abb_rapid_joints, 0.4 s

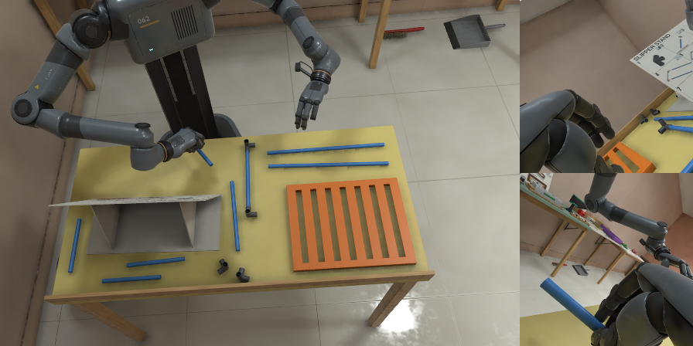R joints 26 64 -44 122 117 -56 -70, 373 -67 864, -11 37 -92, -24 89 38, 6, tips 17 32 124, 24 56 125, 6 54 125, -14 42 56. L joints -18 44 11 124 100 -43 -52, 497 265 929, 45 -45 -77, -55 54 -64, 32, tips 17 -22 124, 26 -71 125, 6 -70 125, -13 -40 67. Torso joints 653. Base. Camera 1222 -150 2051, -48 17 -86, 43 90 -6
T_ROB_R: MoveAbsJ [25.6,64.3,-44.1,122.1,116.7,-56.1,-69.6], vmax, fine, tool0;
T_ROB_R: g_MoveTo 6.5;
T_ROB_R: Set_thumb [17.1,32.0,124.2];
T_ROB_R: Set_index [24.2,55.5,124.9];
T_ROB_R: Set_middle [5.6,54.4,125.2];
T_ROB_R: Set_ring [-13.5,42.5,56.1];
T_ROB_L: MoveAbsJ [-18.2,44.0,11.4,123.6,100.4,-43.2,-52.2], vmax, fine, tool0;
T_ROB_L: g_MoveTo 31.7;
T_ROB_L: Set_thumb [16.6,-22.4,123.8];
T_ROB_L: Set_index [25.7,-70.9,124.8];
T_ROB_L: Set_middle [5.6,-70.4,124.6];
T_ROB_L: Set_ring [-13.1,-40.0,66.7];
Set_torso [652.6];
Set_base [0.0,0.0,0.0];

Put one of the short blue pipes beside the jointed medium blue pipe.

T_ROB_R: MoveAbsJ [30.6,63.5,-53.5,127.2,93.4,-43.5,-41.6], vmax, fine, tool0;
T_ROB_R: g_MoveTo 0.0;
T_ROB_R: Set_thumb [19.6,54.8,116.4];
T_ROB_R: Set_index [23.2,44.4,120.6];
T_ROB_R: Set_middle [5.6,43.4,119.8];
T_ROB_R: Set_ring [-13.4,42.5,56.0];
T_ROB_L: g_MoveTo 31.6;
T_ROB_L: Set_thumb [16.8,-22.0,123.6];
T_ROB_L: Set_index [25.8,-71.3,124.6];
T_ROB_L: Set_ring [-13.1,-39.8,66.7];
